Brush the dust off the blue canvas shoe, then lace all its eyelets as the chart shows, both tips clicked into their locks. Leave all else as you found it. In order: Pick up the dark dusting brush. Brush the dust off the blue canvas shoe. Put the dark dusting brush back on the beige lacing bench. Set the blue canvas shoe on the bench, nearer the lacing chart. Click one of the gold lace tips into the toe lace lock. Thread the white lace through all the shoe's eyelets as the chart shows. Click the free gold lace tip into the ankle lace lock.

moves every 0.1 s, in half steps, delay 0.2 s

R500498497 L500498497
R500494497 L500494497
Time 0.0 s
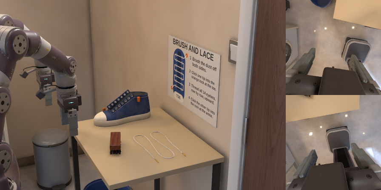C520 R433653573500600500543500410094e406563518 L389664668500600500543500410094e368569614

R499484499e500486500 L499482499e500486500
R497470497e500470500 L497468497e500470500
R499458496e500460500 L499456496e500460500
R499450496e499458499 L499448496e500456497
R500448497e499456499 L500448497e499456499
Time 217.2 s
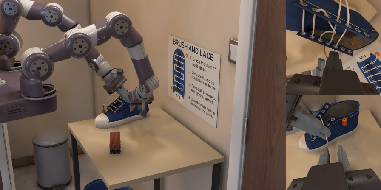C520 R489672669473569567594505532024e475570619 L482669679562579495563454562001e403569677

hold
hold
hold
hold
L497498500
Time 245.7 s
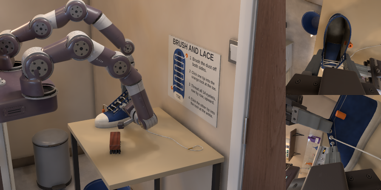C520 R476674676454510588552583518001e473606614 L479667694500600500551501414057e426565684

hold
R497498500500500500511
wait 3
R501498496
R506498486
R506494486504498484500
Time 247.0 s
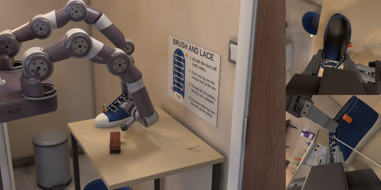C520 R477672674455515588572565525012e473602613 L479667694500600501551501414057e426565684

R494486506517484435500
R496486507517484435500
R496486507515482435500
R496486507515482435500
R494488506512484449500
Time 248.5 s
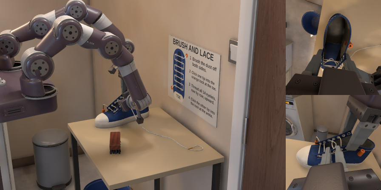C520 R475669680463535586580465549009e465589617 L479667694500600500551500414057e426565684

R497498500
R497498500500502500491
R497498500
hold
hold
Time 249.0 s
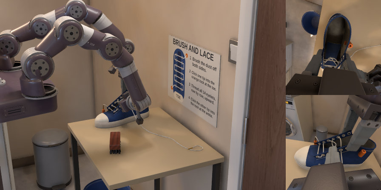C520 R475670681464535586581465548000e465590617 L479667694500600500551500414057e426565684

R501498493501498499510
R506498489500500503500
R504500490494508525500
R500502494487514549500
R499502499484516561500
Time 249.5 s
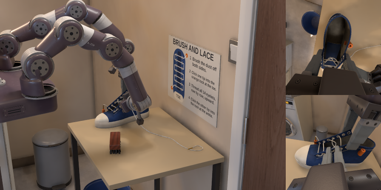C520 R475670680463534587581466548010e466590616 L479667694500600500551500414057e426565684

R499502499484516564500
R497502497485514565500
R497502497484512564500
R499504499484512564500
R499504499484510564500
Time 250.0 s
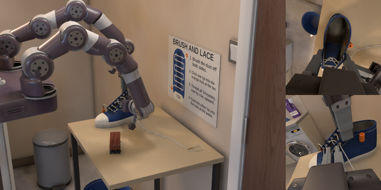C520 R476671679459525588591520537010e470596616 L479667694500600500551500414057e426565684

R497502500483508562500
R497502500483506562500
R494502503485504551500
R494500506490504535500
R490498510494502517500
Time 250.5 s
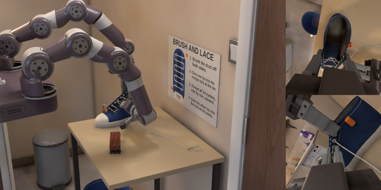C520 R476672678455513588565573522010e473603616 L479667694500600500551500414057e426565684

R490498513
R491498508
R494498503501500499490
R497498500
R499498501500500500500
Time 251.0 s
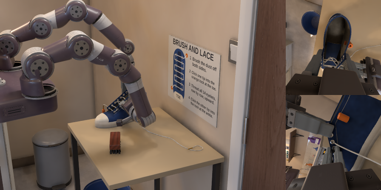C520 R474673681454510588552584517010e472605618 L479667694500600500551500414057e426565684

hold
R497498500
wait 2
R501500493
R503500486
R503500483
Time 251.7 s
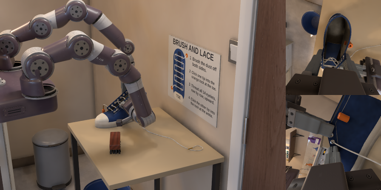C520 R474673681454510588552583518001e472605618 L479667694500600500551500414057e426565684

R503500483
R503500483
R502500484
R501500490
R500500497500500500511
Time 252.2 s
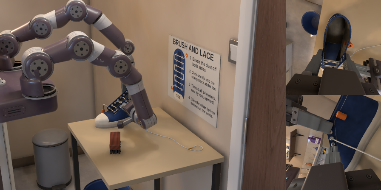C520 R476673676455510589552583518001e473606615 L479667694500600500551500414057e426565684

hold
R496498501
hold
R497498500
R501498493
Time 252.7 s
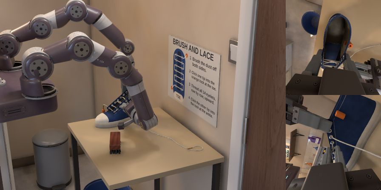C520 R476674675454510589552583518012e474606614 L479667694500600500551500414057e426565684

R504496487501500496500
R503492492507498476500
R499490496512496455500e490478496 Le501504501
R497486500516496442500
R496484501516494439500
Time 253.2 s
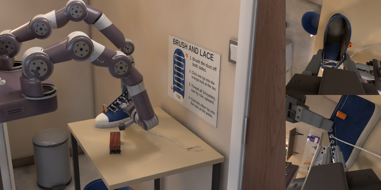C520 R477673673455511589558579520012e474605613 L479667694500600500551500414057e426565684

R496484501516492439500
R496486501516490439500
R496486501516488439500
R496484501516486439500
R496484501516486439500
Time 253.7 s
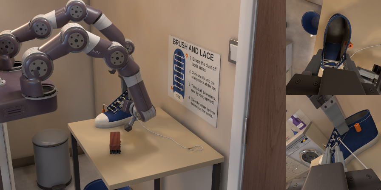C520 R477670673459522588588533533012e471596612 L479667694500600500551500414057e426565684

R494486503515486441500
R496488504512486444500
R493490507510486451500
R490492513506492472500
R487496521501496490500
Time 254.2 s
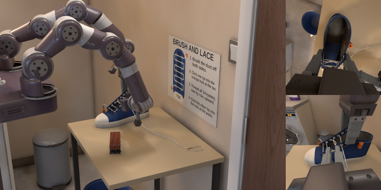C520 R476666674463532587586477545012e466587613 L479667694500600500551500414057e426565684

R484500524
R486502523
R490500513
hold
R497498500
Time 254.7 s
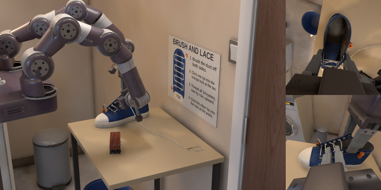C520 R474666679463535586580465549012e464585616 L479667694500600500551500414057e426565684

hold
hold
R501506504
R506512506
R506516506500502500500
R504516504
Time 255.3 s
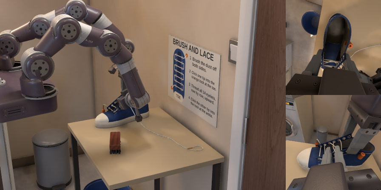C520 R474667680463535586580465548012e464586617 L479667694500600500552500414057e426565684

R503510503
hold
hold
R497498500500500500494
R497498500500500500494
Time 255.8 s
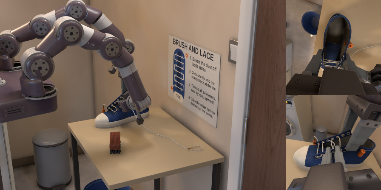C520 R475670681464535587580465548012e465590617 L479667694500600500551500414057e426565684

hold
R497498500500500500495
hold
hold
hold
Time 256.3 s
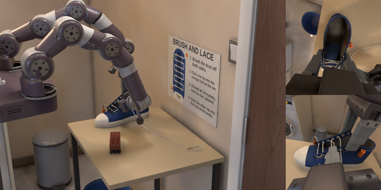C520 R475670681464535587581465548000e465590617 L479667694500600500551500414057e426565684

hold
R497500494
R499502490
R497502489
R497502489
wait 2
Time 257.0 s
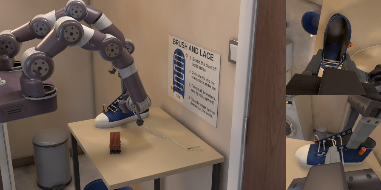C520 R475671679464534587581465548000e465590616 L479667694500600500551500414057e426565684

hold
hold
hold
R496502490
R494504483
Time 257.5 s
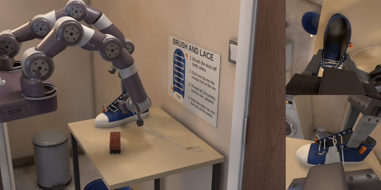C520 R475671679464535587581465548000e466590616 L479667694500600500551500414057e426565684

R494506480
R493508479
R493508479
R494506480
R496504487
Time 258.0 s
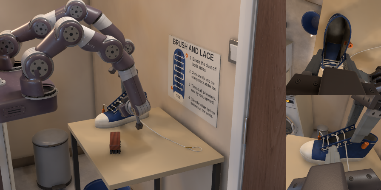C520 R474673674464534587581465548000e466591613 L479667694500600500551500414057e426565684

R496500496500500500513
hold
hold
hold
R497496500
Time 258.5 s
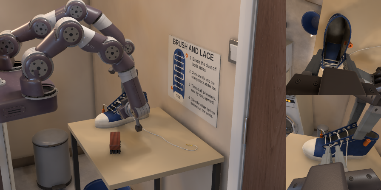C520 R474674671464534587581465548013e466591612 L479667694500600500551500414057e426565684

R494482497
R490468496
R493466504
R500470514
R507476524
